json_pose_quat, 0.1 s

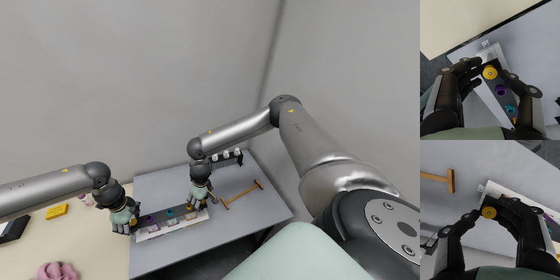R 442 -193 992, -1 0 -100, -26 97 1, 36, tips 0 -28 145, 23 23 146, 0 26 147, -23 23 146. L 508 88 992, 1 0 -100, 74 -67 1, 36, tips 0 28 145, 23 -23 146, 0 -26 147, -23 -23 146. Base. Camera 129 -44 1657, 64 -39 -66, -52 -86 0
{"right": {"position": [0.442, -0.193, 0.992], "rotation": [0.003, 0.130, -0.992, -0.003], "gripper": 0.036, "thumb": [0.000, -0.028, 0.145], "index": [0.023, 0.023, 0.146], "middle": [0.000, 0.026, 0.147], "ring": [-0.023, 0.023, 0.146]}, "left": {"position": [0.508, 0.088, 0.992], "rotation": [0.003, 0.915, 0.404, 0.002], "gripper": 0.036, "thumb": [0.000, 0.028, 0.145], "index": [0.023, -0.023, 0.146], "middle": [0.000, -0.026, 0.147], "ring": [-0.023, -0.023, 0.146]}, "base": [0.000, 0.000, 0.000]}

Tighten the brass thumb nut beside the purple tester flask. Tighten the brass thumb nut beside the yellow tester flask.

{"right": {"position": [0.441, -0.193, 0.992], "rotation": [0.004, 0.358, -0.934, -0.002], "gripper": 0.035, "thumb": [0.000, -0.026, 0.145], "index": [0.023, 0.024, 0.146], "middle": [0.000, 0.026, 0.146], "ring": [-0.023, 0.024, 0.146]}, "left": {"position": [0.506, 0.087, 0.992], "rotation": [0.005, 0.795, 0.606, -0.001], "gripper": 0.035, "thumb": [0.000, 0.027, 0.145], "index": [0.023, -0.024, 0.146], "ring": [-0.023, -0.025, 0.147]}}
